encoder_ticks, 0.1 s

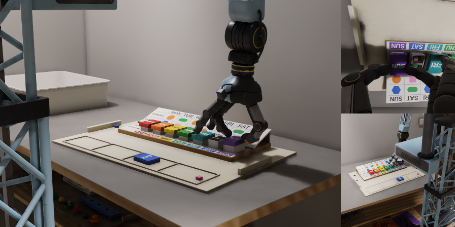R joints 24 62 7 112 -15 8 -91, 590 -149 855, 1 8 -100, 9 99 8, 34, tips 0 -30 158, 30 112 167, 0 27 160, -30 111 167. Torso joints 741. Camera -504 -773 1199, 77 60 -22, 61 -79 0
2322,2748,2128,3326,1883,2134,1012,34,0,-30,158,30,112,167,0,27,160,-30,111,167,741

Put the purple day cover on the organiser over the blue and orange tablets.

2321,2751,2128,3324,1882,2132,1013,31,0,-29,158,30,111,167,0,26,160,-30,110,167,741
